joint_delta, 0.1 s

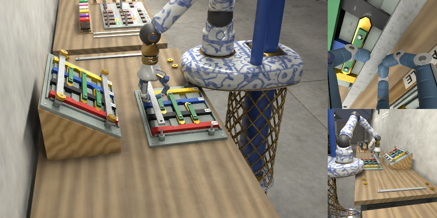R joints -76 43 -47 109 43 46 7, 408 289 75, 3 1 -100, 100 -1 3, 13, tips 0 -29 132, 7 5 131, -4 4 131. Torso joints 584. Base. Camera 584 1561 784, -15 -85 -51, -98 18 0

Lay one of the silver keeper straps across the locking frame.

R500502500500499501500499t500513494i483490483m517489482 B500500500
